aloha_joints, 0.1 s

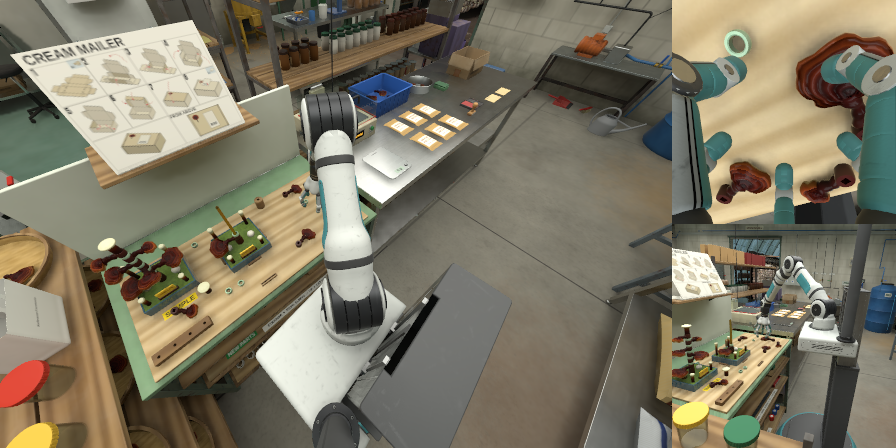R joints 38 43 98 9 38 137, 519 -322 79, 8 6 -100, -100 3 -8, 98, tips 0 -57 147, 54 -18 147, 34 46 147, -33 46 146, -54 -18 147. Torso joints 720. Base. Camera -9 130 856, 39 -43 -81, -74 -67 0
[0.655, 0.747, 1.714, 0.154, 0.660, 2.397, 0.62, 0.000, -0.057, 0.147, 0.054, -0.018, 0.147, 0.034, 0.046, 0.147, -0.033, 0.046, 0.146, -0.054, -0.018, 0.147, 0.720, 0.000, 0.000, 0.000]

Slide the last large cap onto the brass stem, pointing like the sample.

[0.691, 0.812, 1.627, 0.027, 0.694, 2.565, 0.62, 0.000, -0.057, 0.147, 0.054, -0.018, 0.147, 0.034, 0.046, 0.147, -0.034, 0.046, 0.146, -0.053, -0.017, 0.147, 0.720, 0.000, 0.000, 0.000]
